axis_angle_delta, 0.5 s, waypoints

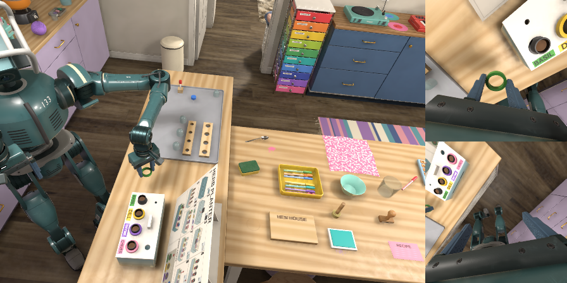R 383 -164 378, 0 0 -100, 0 -100 0, 110. L 421 227 125, -2 0 -100, -17 -99 0, 43. Base. Camera 1055 -180 1084, -42 55 -72, 74 66 7

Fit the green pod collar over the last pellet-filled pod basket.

right position: 0.0 0.0 -0.1; rotation: 0.60 0.72 -0.34 0.1
left position: 6.5 -7.7 0.1; rotation: -0.08 -0.03 -1.00 9.3; gripper: 4.1
base: 0.0 0.0 0.0
